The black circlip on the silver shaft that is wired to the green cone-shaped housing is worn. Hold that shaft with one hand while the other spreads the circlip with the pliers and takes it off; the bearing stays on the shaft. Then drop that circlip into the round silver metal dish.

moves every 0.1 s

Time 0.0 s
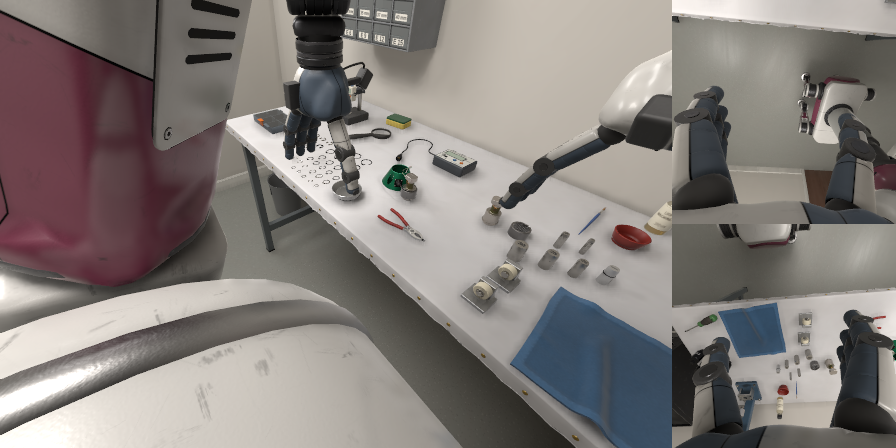C542 R563546297500600500441500581126t500425645i523574647m500574647r477574647e566475219 L495560350500600500559500419126t500576645i523426647m500426647r477426647e498465280

hold
L501501501
L506503505501502499500
L514507511503505497500
L524511518505507495500
L535515525508509494500
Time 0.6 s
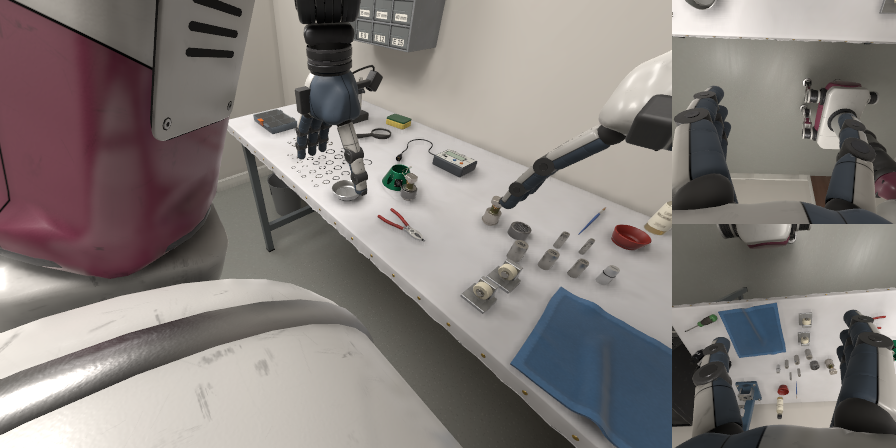C542 R563546297500600500441500581126t500425645i523574647m500574647r477574647e567475219 L501562355504600504554501416126t500576645i523426647m500426647r477426647e498465284

L546518530510512491500
L557519532511513488500
L567519533513512485500
L576516533515510483500
L581511532516508481500
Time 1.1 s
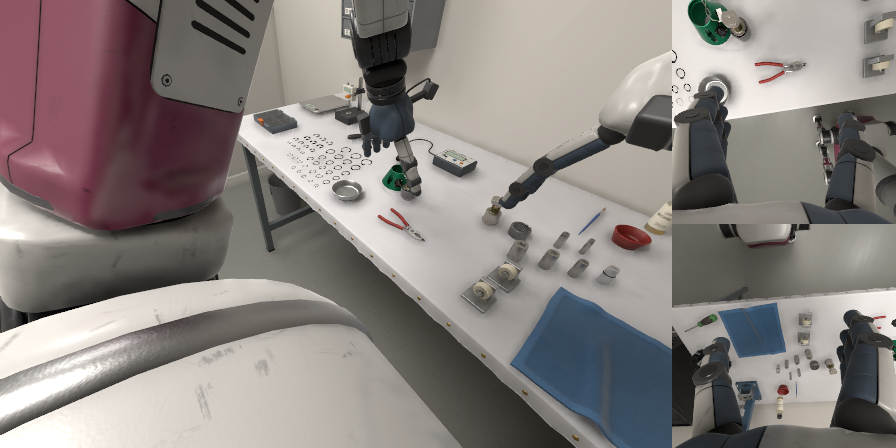C542 R563546297500600500441500581126t500425645i523574647m500574647r477574647e567475219 L534572372528594521536510407126t500576645i523426647m500426647r477426647e497468301

L582504531517504479500e489514544
L578496530517499478500e487517546
L569488531515493479500e482521548
L555482533513487480500e479524549
L540477536510482481500e476527548
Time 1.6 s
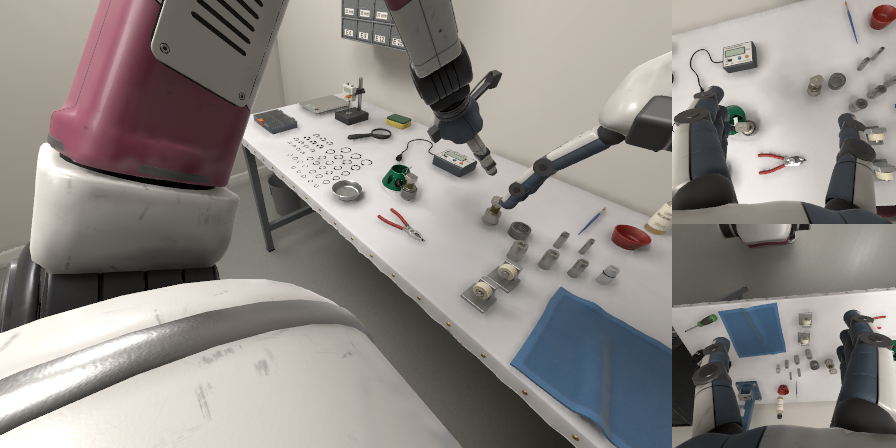C542 R563546297500600500441500581126t500425645i523574647m500574647r477574647e566475219 L573569389555569546547520414126t500576645i523426647m500426647r477426647e493478323

L519479538505476487500e474531548
L501481538500473491500e473533545
L484486536495472495500e473533539
L471492532490473498500e474532533
L462499525486475501500e475530527
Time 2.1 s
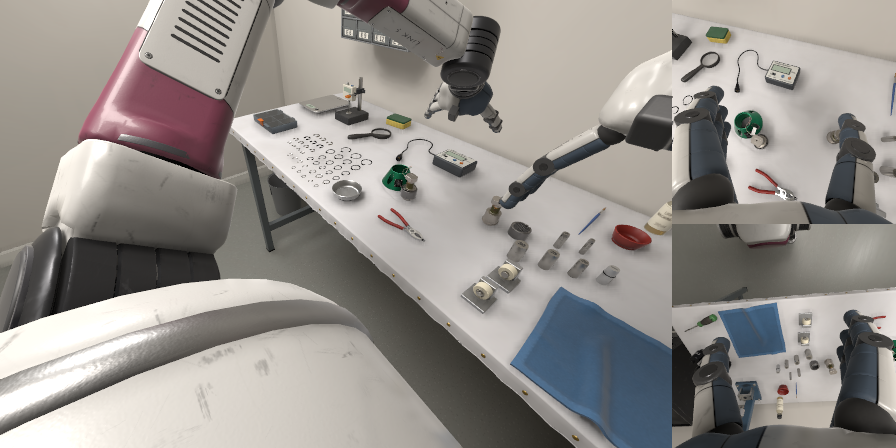C542 R563546297500600500441500581126t500425645i523574647m500574647r477574647e566475219 L573561406539564567581512442126t500576645i523426647m500426647r477426647e480494344

L456503517483478503500e476528522
L454506510481481504500e477526518
L456506504479485504500e479524515
L459505499480488504500e481521512
L464504496482491503500e484517509
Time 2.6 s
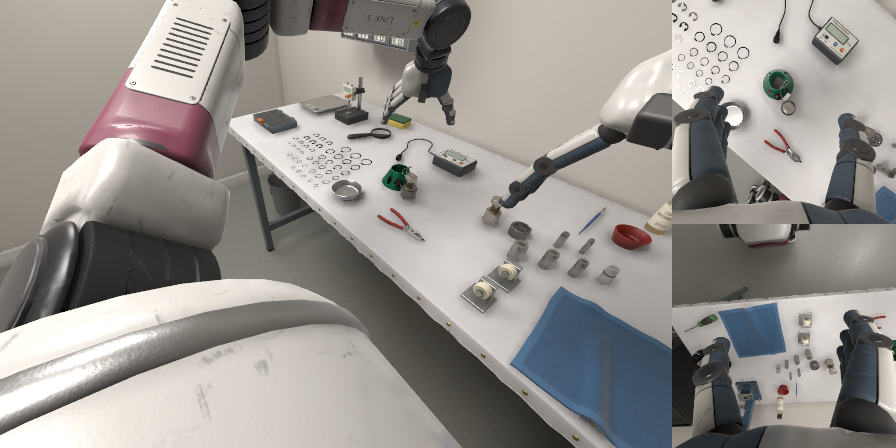C542 R563546297500600500441500581126t500425645i523574647m500574647r477574647e566475219 L547563412511588547596502473126t500576645i523426647m500426647r477426647e468508353

L470503495484494502500e486513506
L478502495487496502500e490511504
L485501496491498502500e495508503
L492500498496499501500
hold
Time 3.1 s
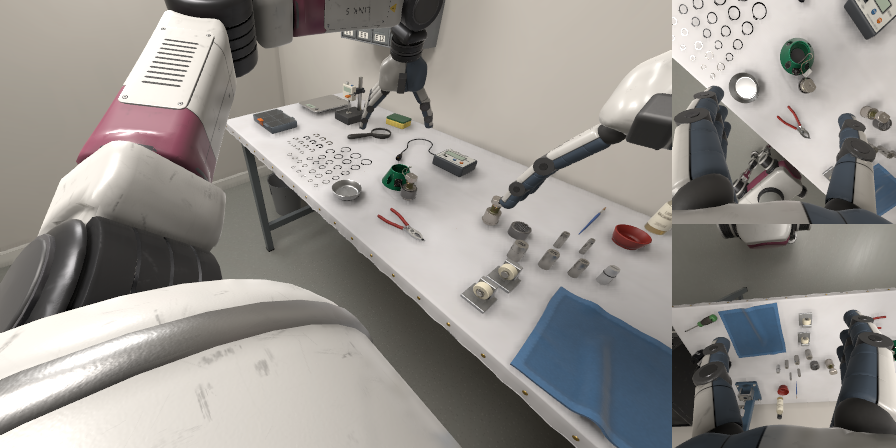C542 R563546297500600500441500581126t500425645i523574647m500574647r477574647e566475219 L536564410506596529598500480126t500576645i523426647m500426647r477426647e462513356

hold
hold
hold
R500502500 L500502500
R501507501e498503502 L501508501499500500500e502505502
R502516501499500501500e498509503 L501517501499500501500e502513504
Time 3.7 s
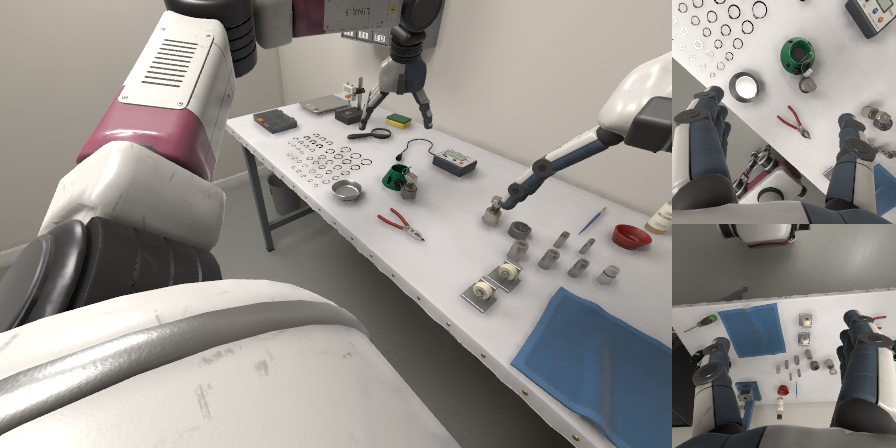C542 R563546297500600500441500581126t500425645i523574647m500574647r477574647e566475219 L536565410506596528598500480126t500576645i523426647m500426647r477426647e462513356

R503524502e501515504 L502526502e501520506
R502528502e503517504 L502531502499500501500e499523507
R501526501500500501500e504517503 L501527501e498523507
R500523500e505517503 L500523500e497524508
R500521500e506517502 L500522500e496525508
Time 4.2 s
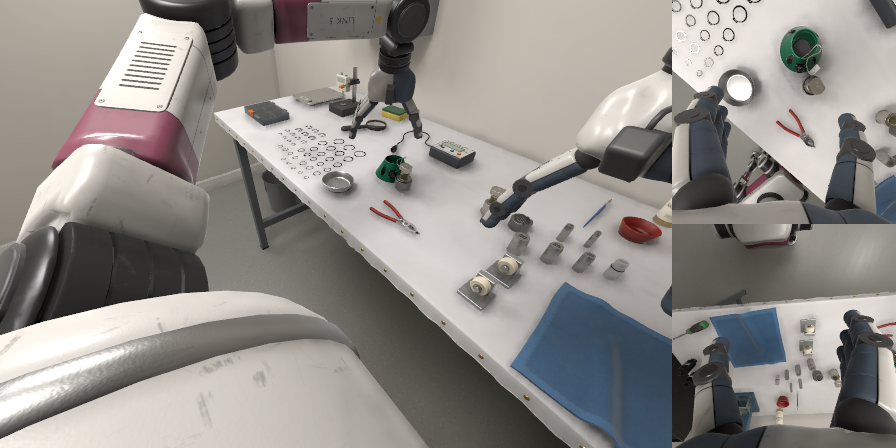C542 R556549292498600499441500581126t500425645i523574647m500574647r477574647e560472216 L529568405505596527598501480126t500576645i523426647m500426647r477426647e455514354

R500522500e511519502 L500522500e496525508
R500520499e523523501 L499520499e496526508
R499518499500500499500e533527501 L499516499e495526508
R498512498e533527501 L499510499501500499500e494524507
R497504498501500499500e522519500 L499502499e494516504
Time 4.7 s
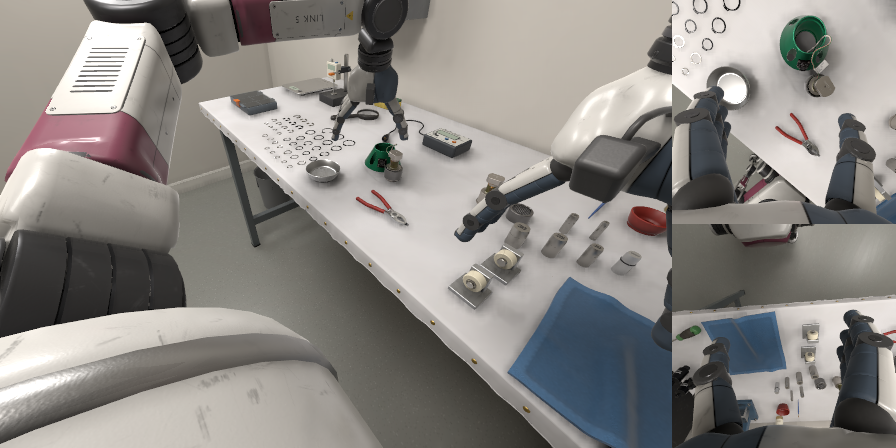C542 R546546285499600499441500581126t500425645i523574647m500574647r477574647e563471209 L518565397505596528598501480126t500576645i523426647m500426647r477426647e442514351

R497498498e509507498 L498497499501500499500
Re502501500
L499500499
hold
hold
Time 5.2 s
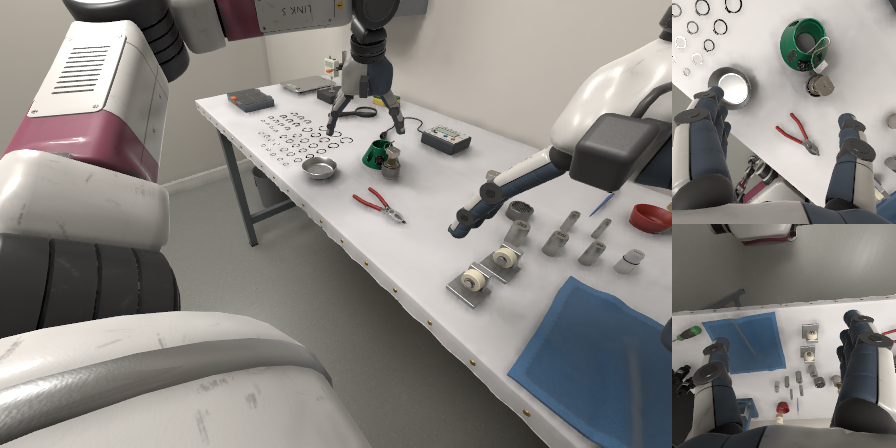C542 R544543283500600500441500581126t500425645i523574647m500574647r477574647e564471207 L517562396506596529598500480126t500576645i523426647m500426647r477426647e439514350

L511501519t500495500i500505500m500505500r500505500e519501505
L522501537e538498507
L528504545499500501500t500495500i500505500m500505500r500505500e550498505
L526503543t500496500i500504500m500504500r500504500
L516500526t500497501i500502500m500502500r500502500
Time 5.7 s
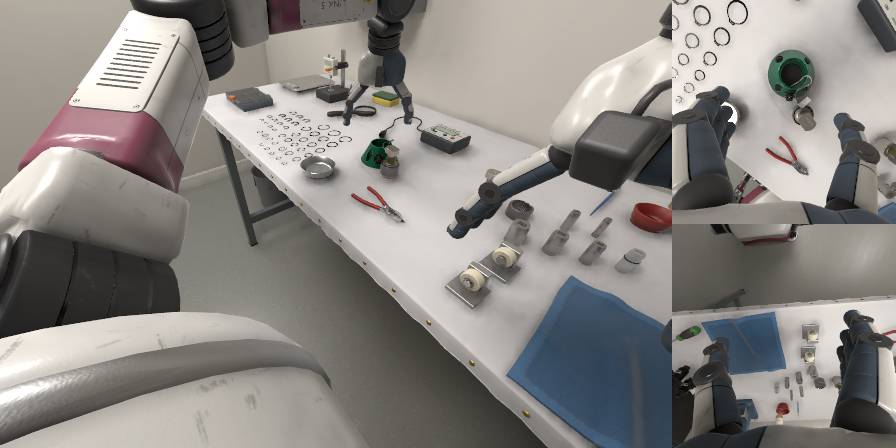C542 R543543283499600500441500581126t500425645i523574647m500574647r477574647e563471207 L526562412505596527598500480119t500570645i523433647m500433647r477433647e457513351

L505499509t500484504i500508502m500508502r500508502
Lt500498500i500501500m500501500r500501500
Lt500487502i500507501m500507501r500507501
Lt500506498i500497499m500497499r500497499
Lt500506498
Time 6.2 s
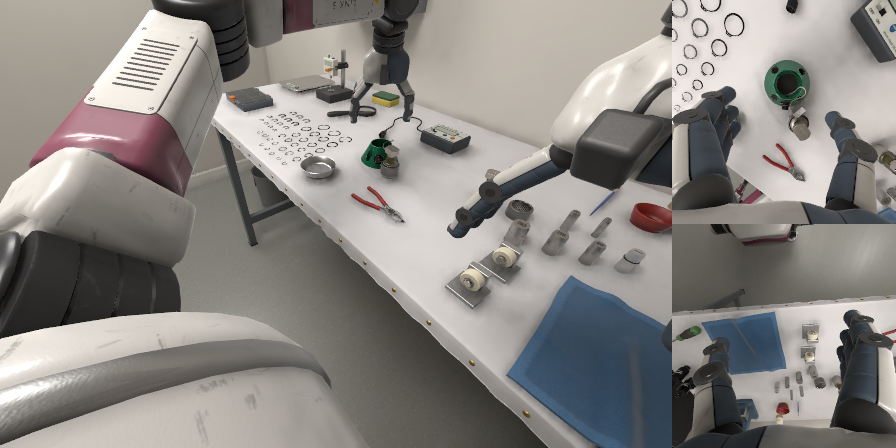C542 R543543283499600500441500581126t500425645i523574647m500574647r477574647e564471207 L528562415505596528598500480104t500560647i523438648m500438648r477438648e460513352

hold
L499500501
hold
hold
hold
hold
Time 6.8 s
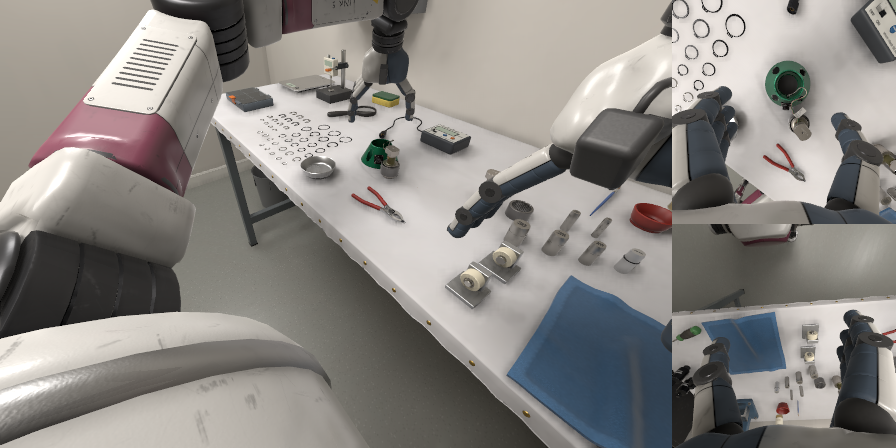C542 R543543283500600500441500581126t500425645i523574647m500574647r477574647e564471207 L527562415506596528598500480115t500567645i523434647m500434647r477434647e460513352

L502507504498501501500
L504515508496502501500
L507524512493503502500
L508529515492504502500
L508531514493504502500
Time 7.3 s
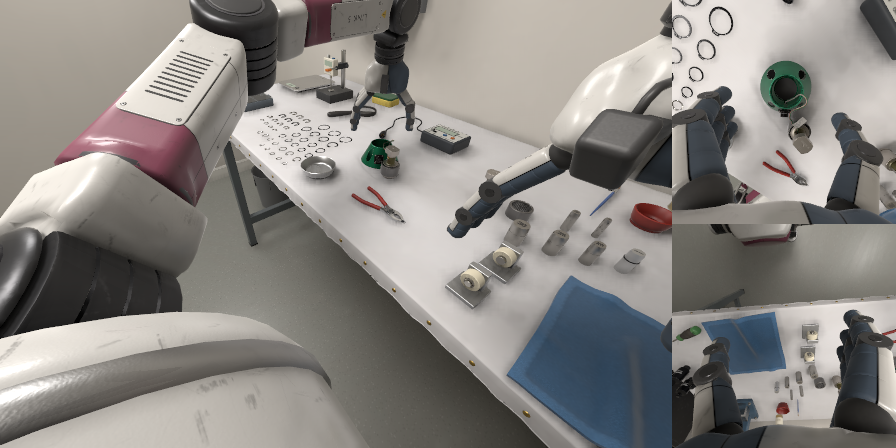C542 R543543283500600500441500581126t500425645i523574647m500574647r477574647e564471207 L530571420504598519597501475115t500567645i523434647m500434647r477434647e471518352

L506530512495503501500
L504527509497501500500
L502525506498500500500
L501524504
L500523503
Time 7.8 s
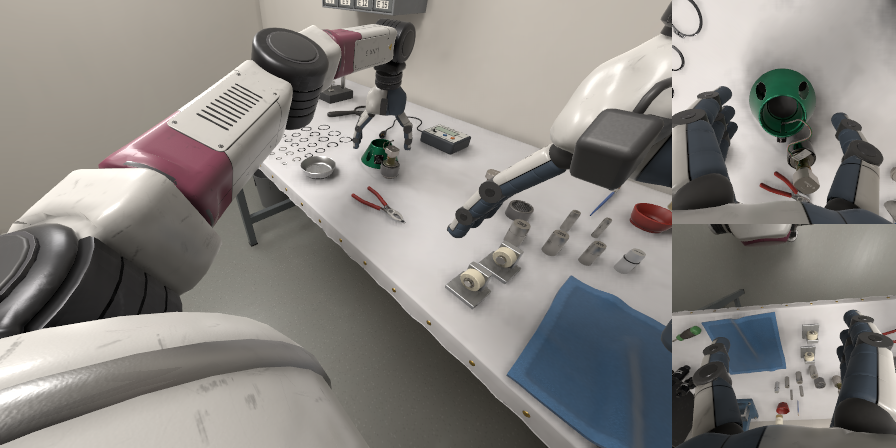C542 R543543283500600500441500581126t500425645i523574647m500574647r477574647e564471207 L532585424504599512596500473115t500567645i523434647m500434647r477434647e484529352

L501518503
L501513502
hold
L499502501
hold
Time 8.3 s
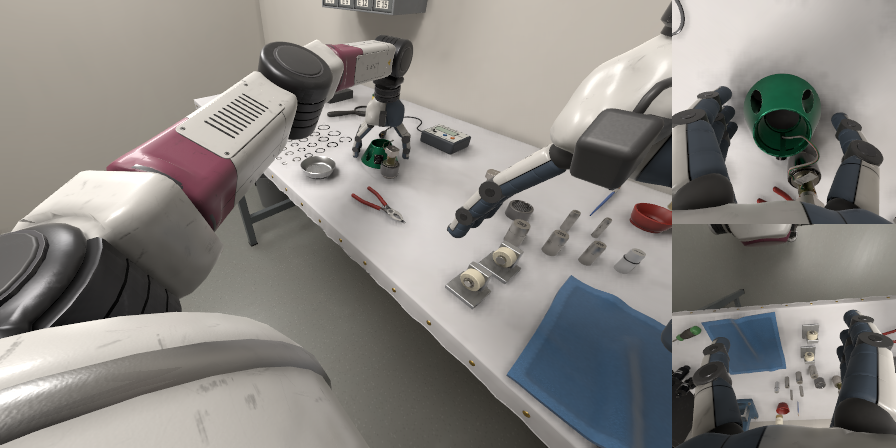C542 R543543283500600500441500581126t500425645i523574647m500574647r477574647e564471207 L532591425504599513596500473115t500567645i523434647m500434647r477434647e485532352

Lt500496500i500503500m500503500r500503500
Lt500495500i500504500m500504500r500504500
Li500504500m500504500r500504500
Li500504500m500504500r500504500
Lt500498500i500504500m500504500r500504500
Li500504500m500504500r500504500
Lt500497500i500504500m500504500r500504500
Li500504500m500504500r500504500
Lt500497500i500504500m500504500r500504500
Lt500497500i500504500m500504500r500504500
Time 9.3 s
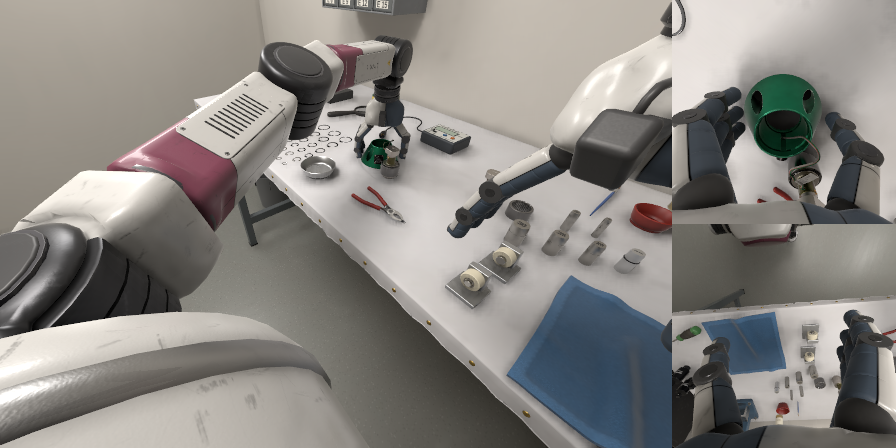C542 R543543283500600500441500581126t500425645i523574647m500574647r477574647e564471207 L532591425504599513596500473097t500560646i523444647m500444647r477444647e485532352

Lt500497500i500504500m500504500r500504500
Lt500496500i500504500m500504500r500504500
Li500504500m500504500r500504500
Lt500496500i500504500m500504500r500504500
Lt500496500i500504500m500499500r500504500
L501500499t500496500i500505500r500499500
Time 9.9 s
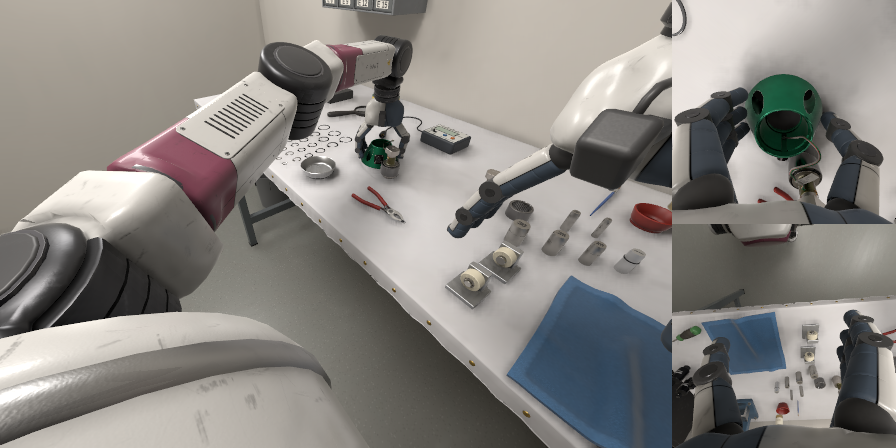C542 R543543283500600500441500581126t500425645i523574647m500574647r477574647e564471207 L532591425503599513596500473087t500553646i523452647m500448647r477450647e485532352

Lt500496500i500505500r500499500
Lt500496500i500505500
Lt500496500i500505500
Lt500501500i500505500
Li500505500
Li500505500
Li500505500
Lt500496500i500501500m500501500r500501500
Lt500493499i500503499m500503500r500503500
hold
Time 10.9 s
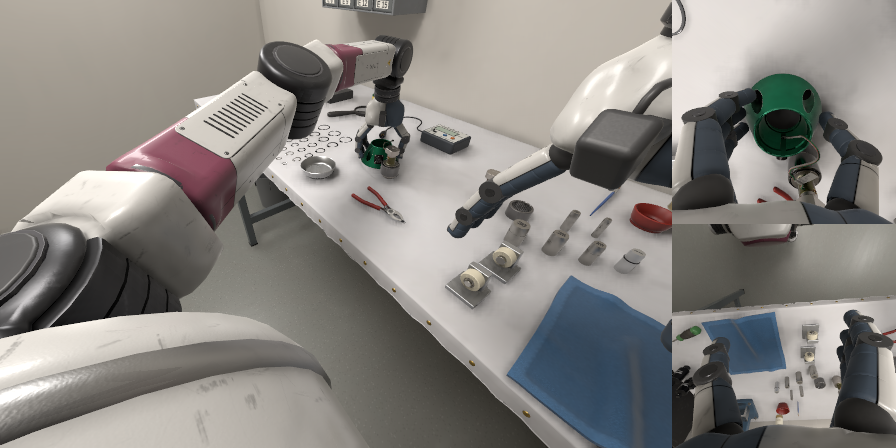C542 R543543283499600500441500581126t500425645i523574647m500574647r477574647e564471207 L532591424503599513596500473084t500550645i523460646m500448647r477449647e484532352

Lt500494500i500504500m500503500r500504500
Li500505500m500504500
hold
L499501500m500503500
L496500498
L492500495
L492501490
L495501485
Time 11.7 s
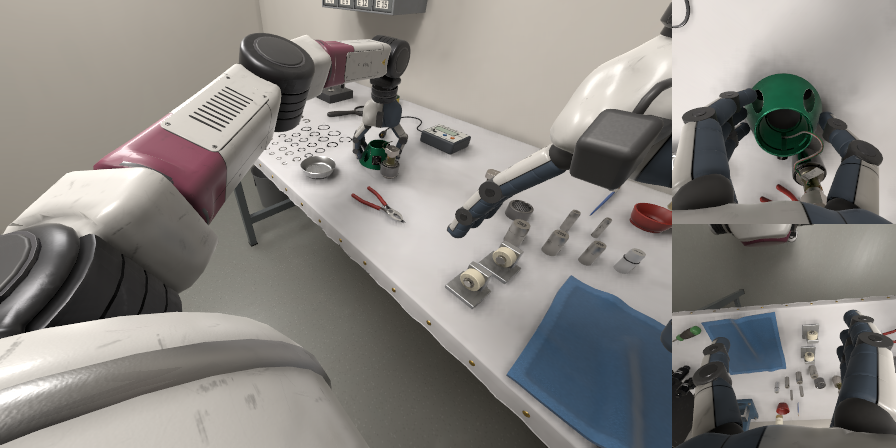C542 R543543283499600500441500581126t500425645i523574647m500574647r477574647e564471207 L530591422503599513596500473083t500550645i523461647m500449646r477451647e477529354

L501501482
L505501482
L508501481
L508501479
L509501479
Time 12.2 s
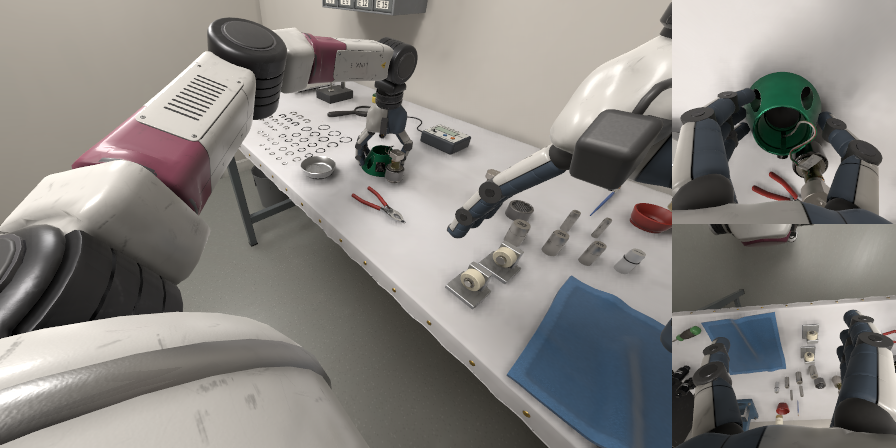C542 R543543283499600500441500581126t500425645i523574647m500574647r477574647e564471207 L532591413503599513596500473083t500549645i523459647m500448646r477451646e469526354

L509501479
L509501479
L508501480
L508501480
L509501479
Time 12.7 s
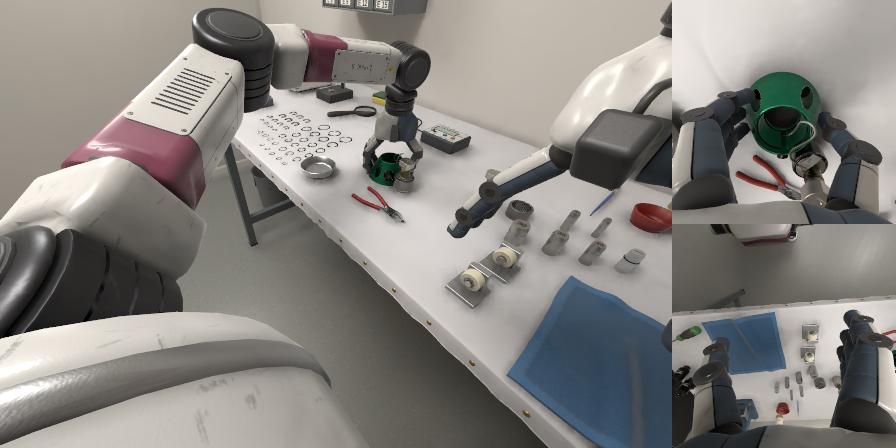C542 R543543283499600500441500581126t500425645i523574647m500574647r477574647e564471207 L536591403503599513596500473083t500549645i523459647m500448646r477451646e466523354

L509501479
L509501479
L508501479
L508501480
L507501483
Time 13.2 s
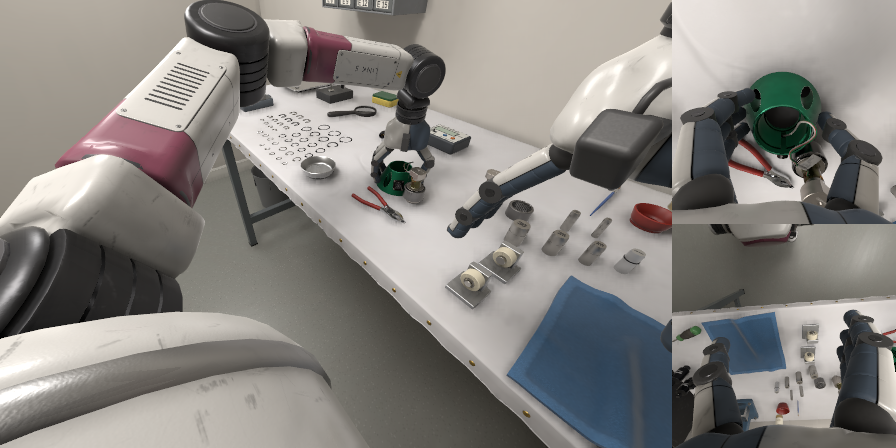C542 R543543283500600500441500581126t500425645i523574647m500574647r477574647e564471207 L540591392503599513596500473083t500549645i523459647m500448646r477451646e465521354

L506501488
L504501498
L503501507
L503501513
L502501513500500500500t500494500m500504501r500504501
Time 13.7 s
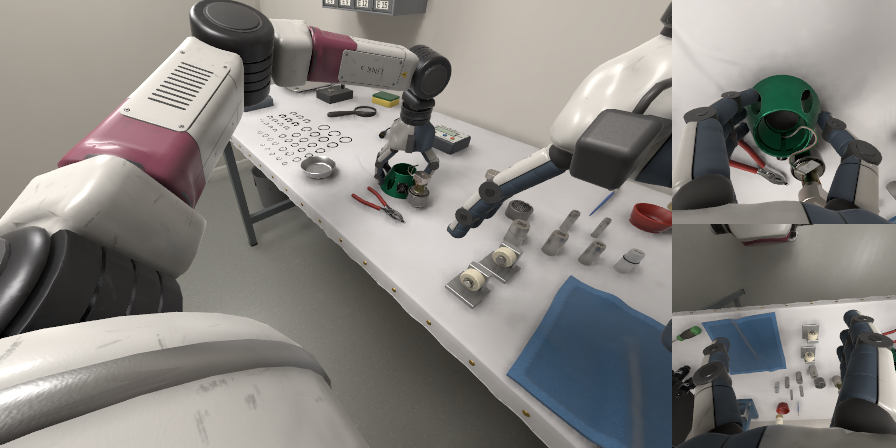C542 R543543283500600500441500581126t500425645i523574647m500574647r477574647e564471207 L541591392503599512596500473082t500549645i523464647m500449646r477450646e467521354

L501501509
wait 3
Lt500497500m500501500r500503500
Lt500501500m500499500r500501500
Lt500502500i500498500m500498500r500498500
Lt500503500i500497500m500497500r500497500
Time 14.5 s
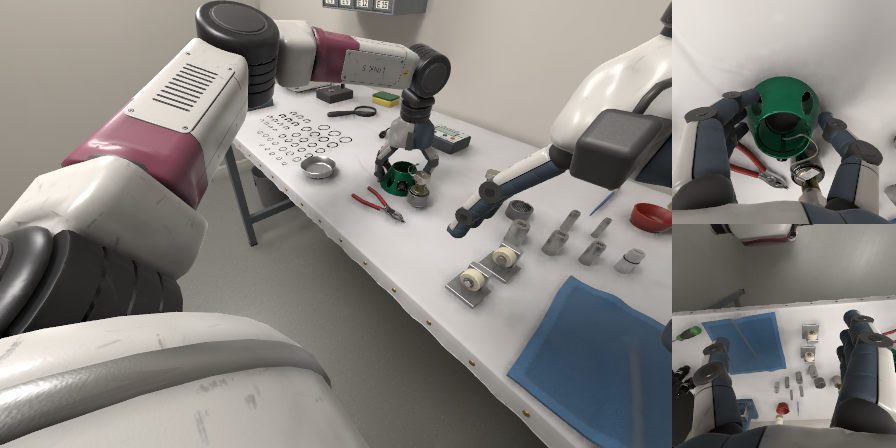C542 R543543283499600500441500581126t500425645i523574647m500574647r477574647e564471207 L542591394503599513596500473085t500550645i523464646m500448647r477448647e468522354

Lt500504500i500495500m500496500r500496500
Lt500508500i500488500m500492500r500492500
Lt500515500i500474500m500485500r500485500
Li500476500m500488500r500488500
Lm500495499r500495499
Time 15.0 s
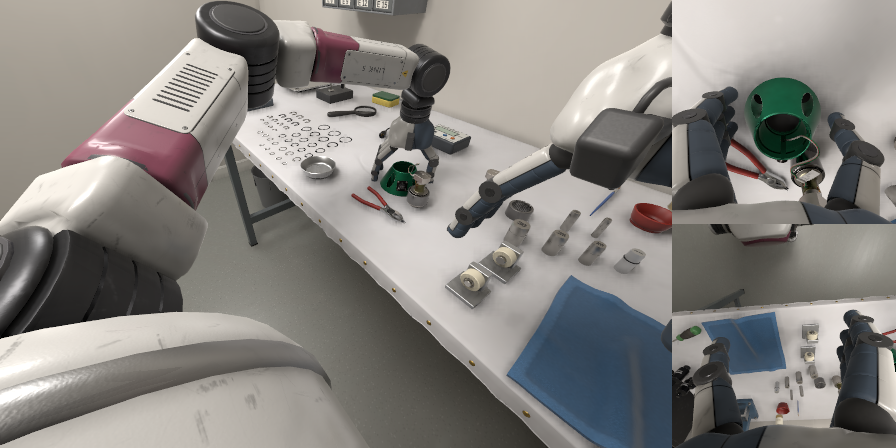C542 R543543283500600500441500581126t500425645i523574647m500574647r477574647e564471207 L542591394503599513596500473113t500564645i523438647m500433647r477434647e468522354

Lm500501499
Lr500501500
hold
hold
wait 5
L501501500
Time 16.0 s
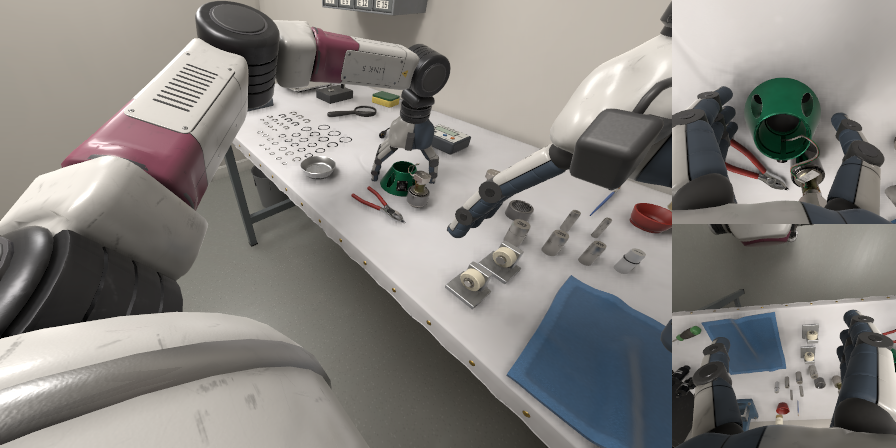C542 R543543283500600500441500581126t500425645i523574647m500574647r477574647e564471207 L542591394503599513596500473114t500567645i523435647m500435646r477435647e468522354

hold
hold
hold
L500492500
L500483500
L500473500
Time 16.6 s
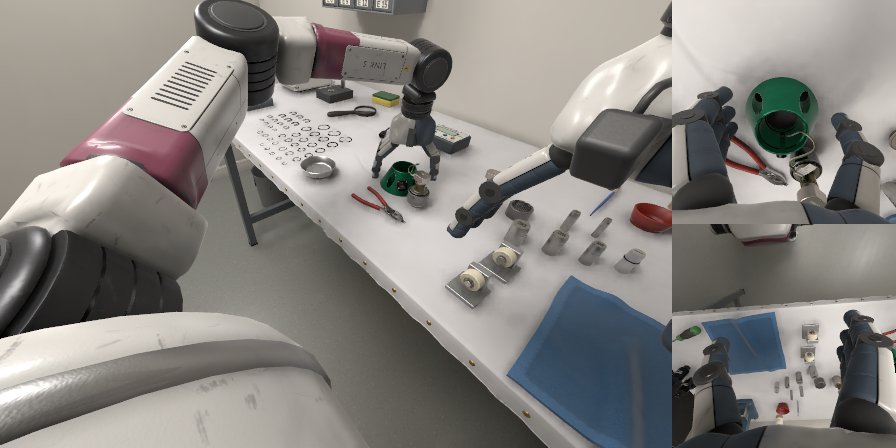C542 R543543283500600500441500581126t500425645i523574647m500574647r477574647e564471207 L542588394503599513596500473114t500567645i523435647m500435646r477435647e468520353

L499466500
L498461498
L497461497
L497467497
L497477498
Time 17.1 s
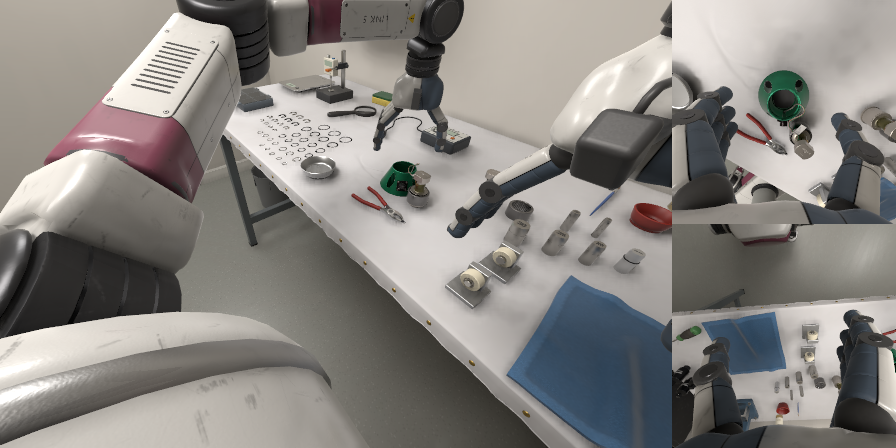C542 R543543283500600500441500581126t500425645i523574647m500574647r477574647e564471207 L541569393504599513596500473114t500567645i523435647m500435646r477435647e467513351

L498488499
hold
hold
hold
Li500498500r500498499
Lt500503500i500490498m500497500r500488497
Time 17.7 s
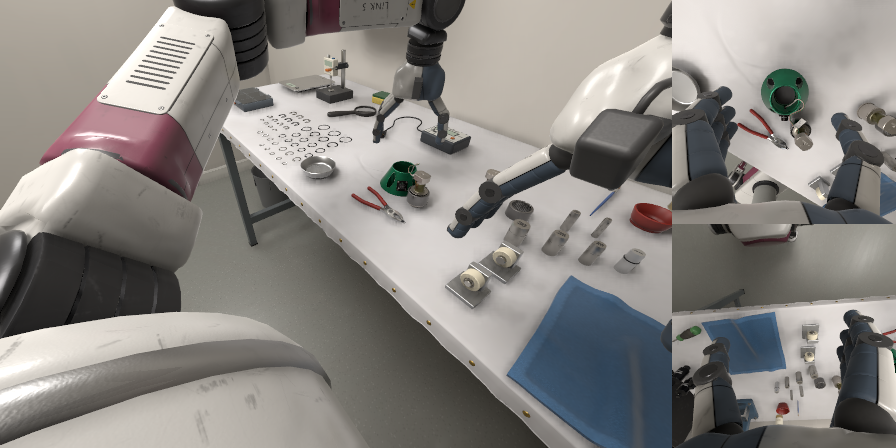C542 R543543283500600500441500581126t500425645i523574647m500574647r477574647e564471207 L540566393503599513596500473114t500567645i523434647m500435646r477434646e467512351

Lt500506500i500475491m500494500r500477492
Lt500507500i500472488m500492500r500470486
Lt500506500i500475486
Li500485490r500487492
Li500492493r500494496
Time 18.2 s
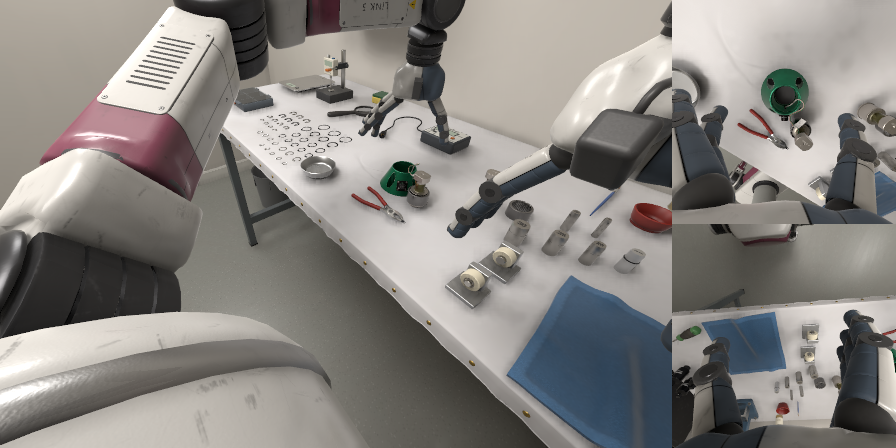C542 R543543283500600500441500581126t500425645i523574647m500574647r477574647e564471207 L540566393503599513596500473126t500575645i523399631m500426646r477401632e467512351

Lr500496496
hold
Ri500502499r500502499 Li500496496r500498498
Ri500510496r500510496 Li500496496
Ri500517491r500517491
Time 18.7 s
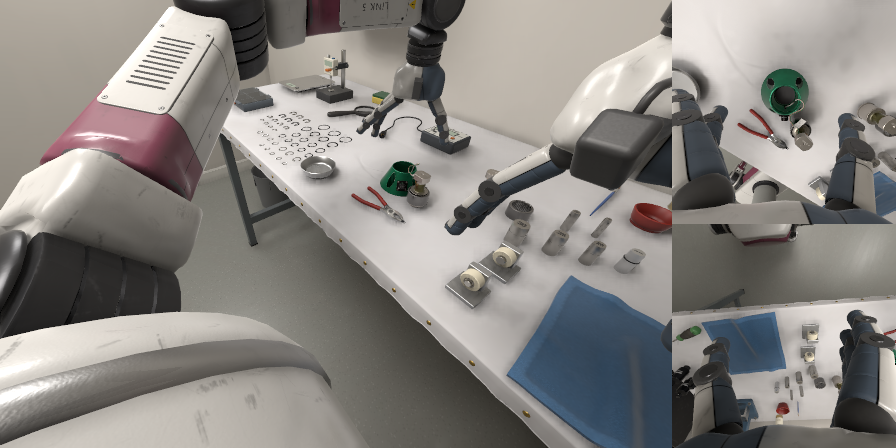C542 R543543283499600500441500581126t500425645i523580644m500574647r477580644e564471207 L540566393503599513596500473126t500576645i523401632m500426646r477397629e467512351

Ri500515492r500515492
Ri500520486r500520486
hold
Li500496496
hold
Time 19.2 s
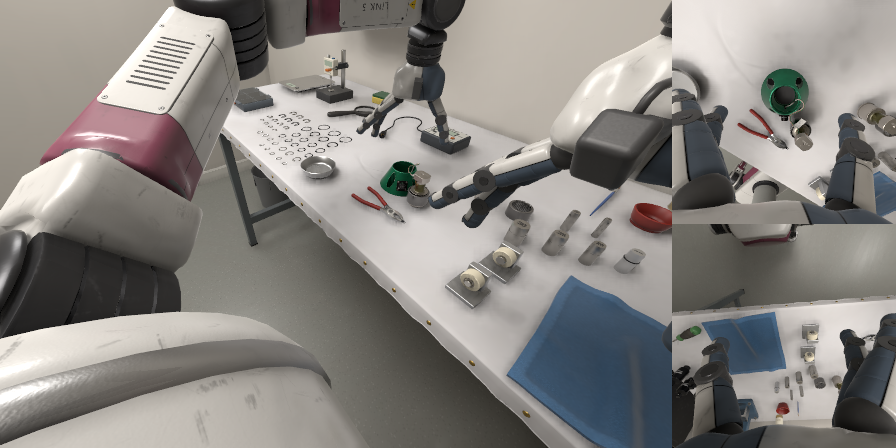C542 R543543283500600500441500581126t500424645i523602630m500574647r477602630e564471207 L540566393503599513596500473126t500576645i523401633m500426646r477397629e467512351

hold
L498500498500497500500t500492500i500496496m500509501
L496500494499493500500t500488500m500513501
L493500491498488500500t500489500m500512500
L491500488497484500500t500491499m500510499
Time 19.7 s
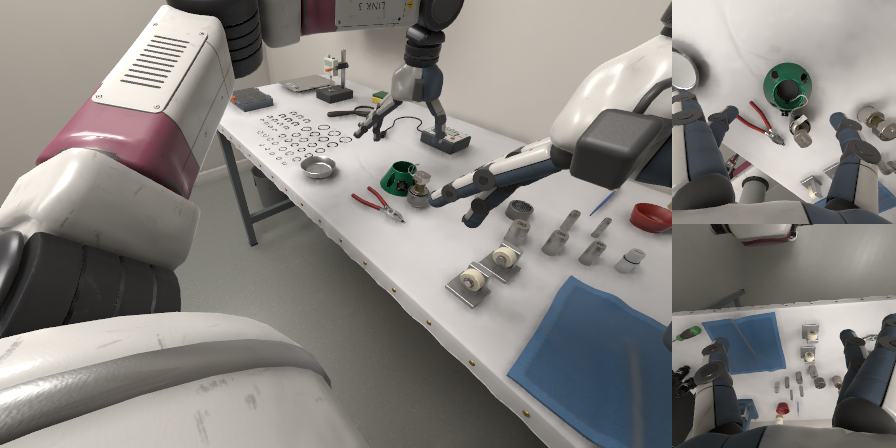C542 R543543283499600500441500581126t500424645i523602629m500574647r477602629e564471207 L538566390502599511599500486107t500564646i523402633m500440647r477397629e465512351

L491500487497483500500t500493499m500510499
L491500487497483500500t500494500m500511500
L490500487497483500500t500493499m500512499
L490500487497483500500t500492500m500512495
L490500487497483500500t500492500m500513490
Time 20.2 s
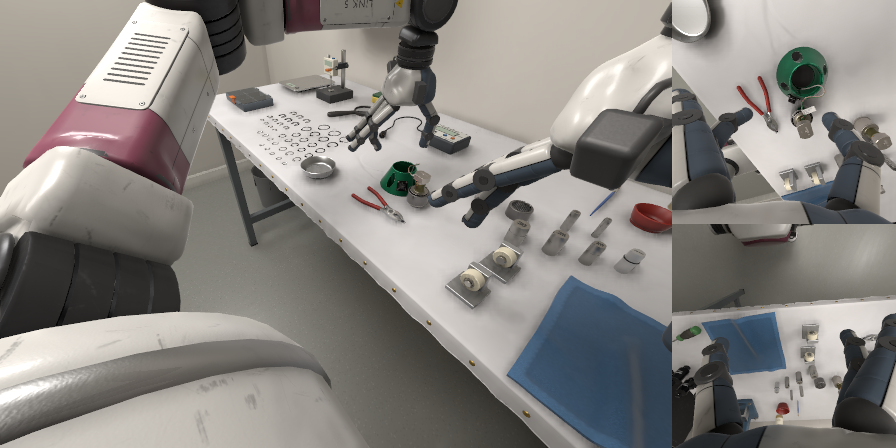C542 R543543283499600500441500581126t500424645i523602629m500574647r477602629e564471207 L533566383499600506598500518078t500554645i523402633m500458643r477397629e460511351

L490499487497483500500t500492500m500513486
L490500487497483500500t500491498m500504493
L490500487497483500500t500491495m500503494
L490500487496482500500t500490491
L491500487497483500500t500490488
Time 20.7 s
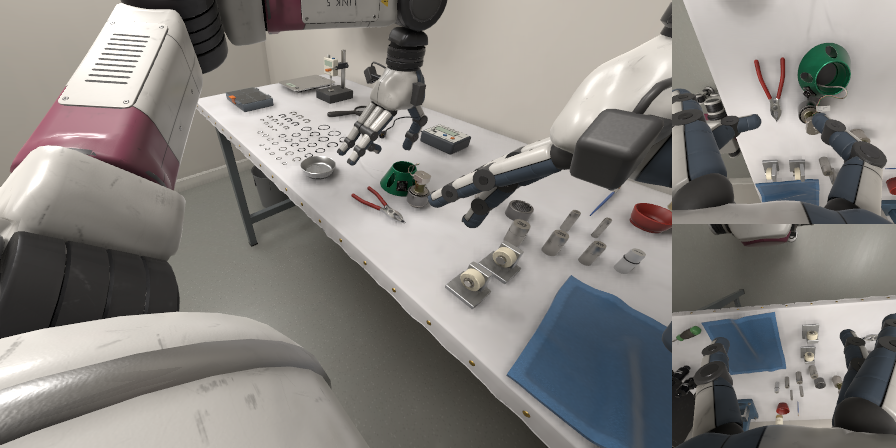C542 R543543283499600500441500581126t500424645i523602629m500574647r477602629e564471207 L527566376498600500587501549054t500540639i523402633m500468631r477397629e453511351

L492500490498487500500t500495493
L494501493498491500500t500497495
L497507496498495500500t500498496
L499514499499498500500t500498496
L500524500t500497502i500497497m500507498r500502502
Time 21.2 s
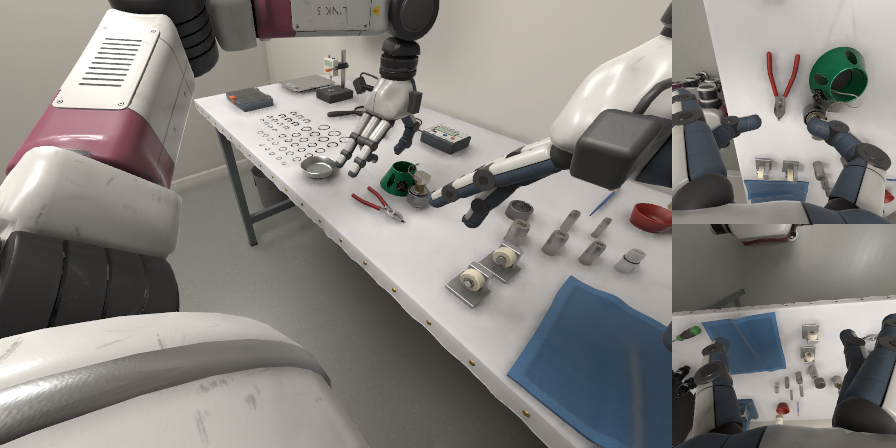C542 R543543283499600500441500581126t500424645i523602629m500574647r477602629e564471207 L525570373499600498581502559048t500534629i523402633m500468631r477397629e450512351

L500530500t500501502i500496496m500500499r500500501
L500533500t500499499i500498498m500499500
L500532500i500495496
L500526500
L500519500t500500499r500498498
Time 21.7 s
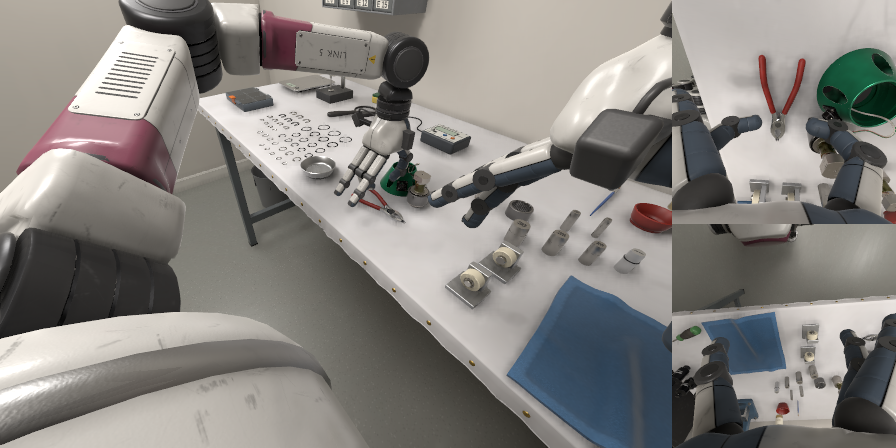C542 R543543283500600500441500581126t500424645i523602629m500574647r477602629e564471207 L525586373498600498581502559046t500533629i523400631m500469630r477399631e450517353

L500510500i500497497r500498498
hold
Li500498498
Li500497497
L500501500t500501501i500497497m500501500r500498498
L499510498t500499500i500498498m500504499r500499499
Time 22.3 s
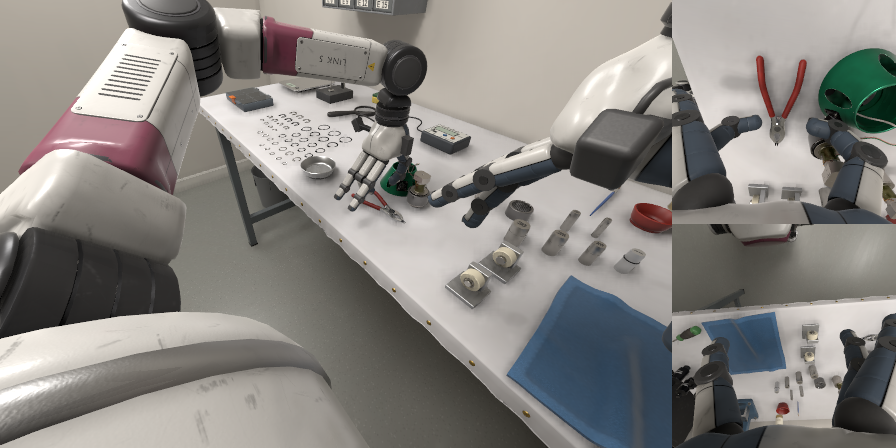C542 R543543283500600500441500581126t500424645i523602629m500574647r477602629e564471207 L525588373499600498581502559046t500533629i523400632m500469630r477400631e450518353

L498518496t500500501m500501500r500498498
L498519497t500499500i500496496m500499501r500497497
L498516499i500496496m500498501
L500515500
L500511500
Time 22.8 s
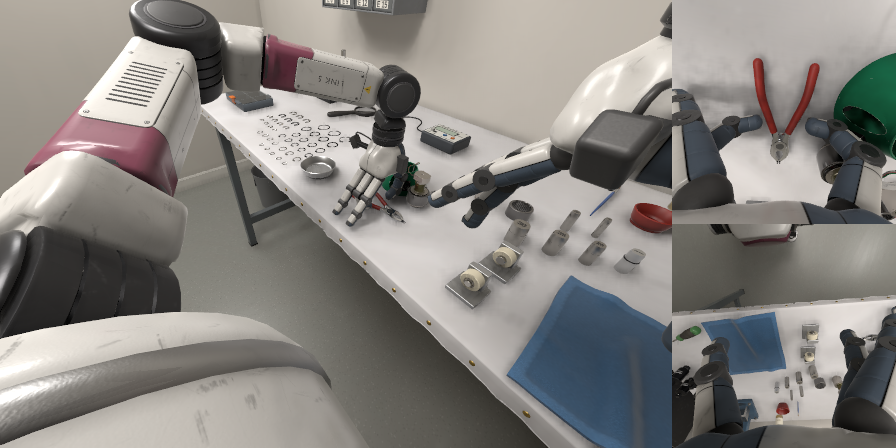C542 R543543283499600500441500581126t500424645i523602629m500574647r477602629e564471207 L524597372499600498581502559045t500532629i523401632m500469631r477400631e450521354

hold
L500502500
Lt500501500
Lt500501500
Lt500495500i500497497m500504500r500497498
Lt500494500m500505500
Lt500494500m500505500
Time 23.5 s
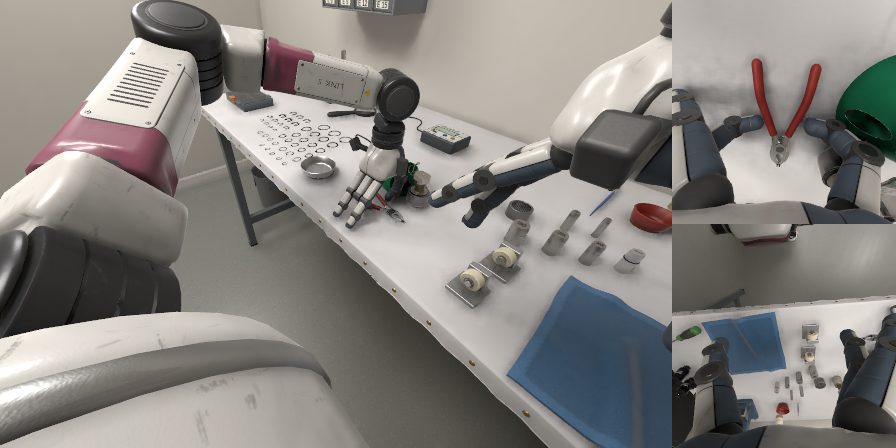C542 R543543283499600500441500581126t500424645i523602629m500574647r477602629e564471207 L524598372499600498581502559040t500529629i523401632m500472631r477399630e450521354

Lt500496500m500501500
Lt500497500m500499500
Lt500502500m500501499
Lt500500499i500498498m500505498r500503502
Li500501501m500506498r500506505
Lt500499500i500503502m500505499r500506505
Lt500498500i500503503r500506505
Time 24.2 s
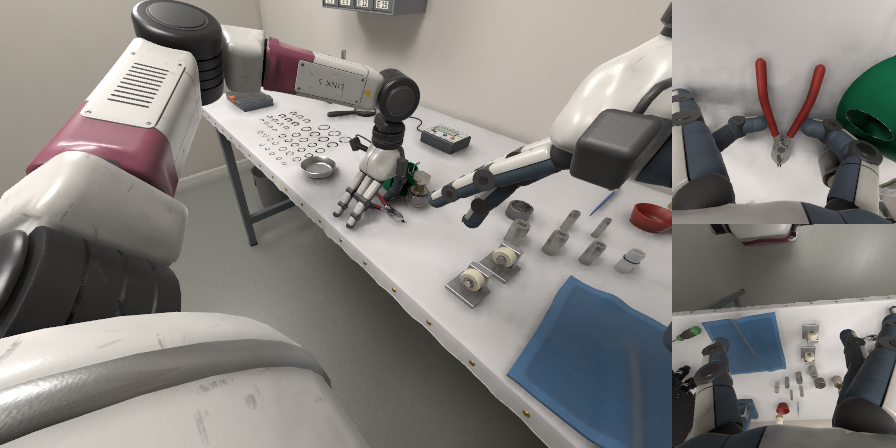C542 R543543283500600500441500581126t500424645i523602629m500574647r477602629e564471207 L524598372499600498581502559034t500527628i523402633m500476630r477402633e450521354

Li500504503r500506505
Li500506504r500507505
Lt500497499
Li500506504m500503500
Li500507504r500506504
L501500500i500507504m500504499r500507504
